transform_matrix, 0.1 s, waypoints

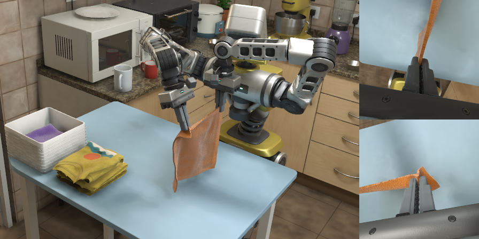R 496 62 251, -1 40 -92, 100 3 1, 4. L 311 67 251, -3 2 -100, 4 -100 -2, 3. Base. Camera 1507 774 906, -72 -52 -46, -61 79 6
right matrix: -0.034 0.999 -0.007 0.496 0.914 0.034 0.403 0.062 0.403 0.008 -0.915 0.251; gripper: 0.004
left matrix: 0.999 0.037 -0.025 0.311 0.037 -0.999 0.016 0.067 -0.025 -0.017 -1.000 0.251; gripper: 0.003
base: 0.000 0.000 0.000

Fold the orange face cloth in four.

right matrix: -0.032 0.999 -0.015 0.494 0.887 0.035 0.461 0.116 0.461 0.002 -0.887 0.250
left matrix: 0.999 0.034 -0.033 0.309 0.038 -0.994 0.104 0.120 -0.030 -0.105 -0.994 0.248; gripper: 0.000
